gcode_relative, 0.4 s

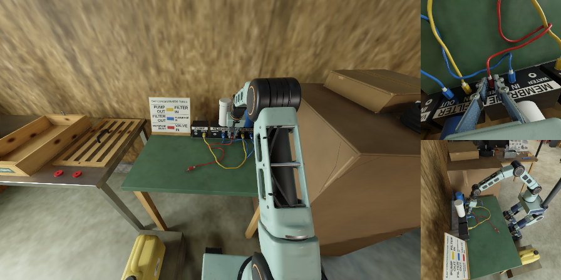R 706 41 62, 31 1 -95, 0 100 1, 17. Base. Head 3 41. Camera 5 140 615, 76 4 -65, 6 -100 0

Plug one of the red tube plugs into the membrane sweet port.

G91 G1 X-0.1 Y-0.9 Z-0.7 A0.0 B0.0 C0.0 S32.2
